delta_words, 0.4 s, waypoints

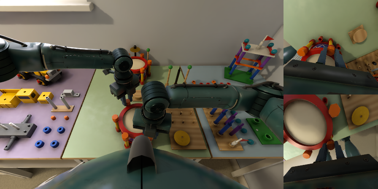R 31 438 198, 0 100 0, 98 0 -18, 25. L -65 437 355, 0 100 0, 71 0 71, 24. Base. Head 0 48. Camera 548, 0 74 67, 100 0 0

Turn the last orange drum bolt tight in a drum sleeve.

R right 0 ccw 35 open 11 L down 1 ccw 36 open 14 B500500500
